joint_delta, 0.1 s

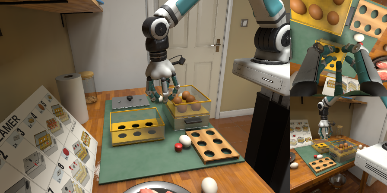R joints -13 32 95 -2 60 -39, 587 110 179, -11 -6 -99, 60 79 -11, 38, tips 0 -28 146, 25 -8 146, 16 22 146, -15 22 146, -25 -8 147. Torso joints 773. Base. Camera 751 756 459, -14 -91 -38, -99 16 -4

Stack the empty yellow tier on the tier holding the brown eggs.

R493520475487501470501t500500500i500500500m500501500r500501500l499500500 B500500500
